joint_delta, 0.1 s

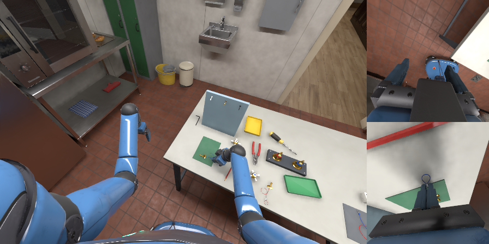R joints -2 10 75 21 -73 -60, 540 -119 23, 21 35 -91, -86 51 1, 5. L joints 14 21 88 0 -109 -14, 545 330 162, 0 0 -100, 0 -100 0, 94. Torso joints 795. Base. Camera 105 11 895, 62 10 -78, 15 -99 0

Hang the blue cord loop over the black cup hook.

R466531501439432509501 B500500500
